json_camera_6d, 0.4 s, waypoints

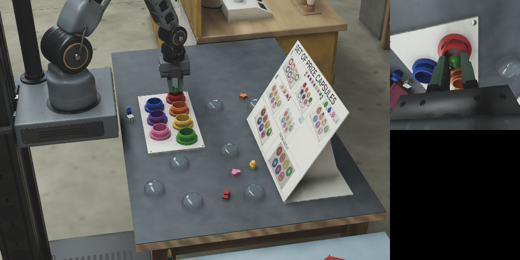R -65 -144 2113, 3 83 55, 99 -11 11, 21. Base. Camera 1084, -2 -84 -55
{"arm": {"position": [-0.065, -0.144, 2.113], "rotation": [-0.156, -0.541, 0.827, 0.987, -0.110, 0.115], "gripper": 0.021}, "base": [0.000, 0.000, 0.000]}

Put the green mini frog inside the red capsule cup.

{"arm": {"position": [-0.065, -0.135, 2.119], "rotation": [-0.156, -0.543, 0.825, 0.987, -0.111, 0.114], "gripper": 0.020}, "base": [0.000, 0.000, 0.000]}
